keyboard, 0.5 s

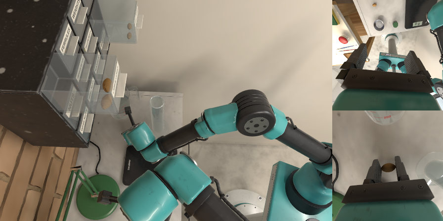R -138 941 384, -28 87 41, 83 1 55, 36. L -30 622 44, 0 100 0, 38 0 92, 94. Camera 975, 1 89 46, 100 -1 0

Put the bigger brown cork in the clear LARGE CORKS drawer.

R> d15 r102 s38 q4 j3 x10
